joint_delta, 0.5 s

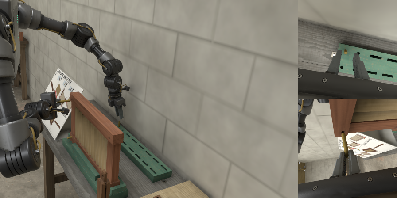R joints 13 32 -84 127 16 -23 -85, 283 54 263, 41 89 -20, 6 -25 -97, 8. L joints 76 17 -119 66 -48 -14 -24, 621 214 107, 25 6 -97, 24 -97 0, 28. Torso joints 919. Base. Camera 214 -1238 790, 34 87 -35, 94 -33 10

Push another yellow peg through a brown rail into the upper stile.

R510474503478492491509492
